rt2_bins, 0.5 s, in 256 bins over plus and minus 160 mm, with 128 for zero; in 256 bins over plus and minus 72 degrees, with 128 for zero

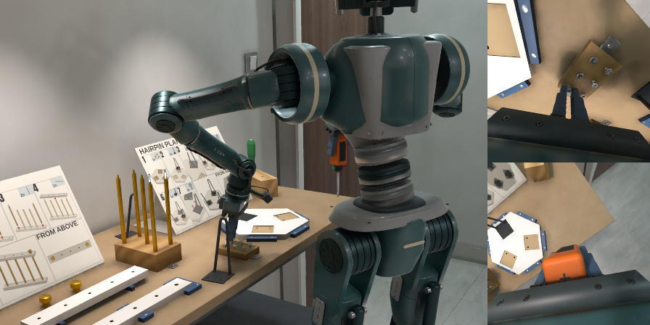R 425 -174 219, 32 2 -95, 7 -100 0, 42. L 352 253 43, 14 15 -98, -74 67 0, 9. Base. Camera -1093 923 647, 87 -43 -24, -46 -89 -4

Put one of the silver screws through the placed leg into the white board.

0 128 128 128 128 128 128 181 177 88 156 128 128 106 255 128 128 128
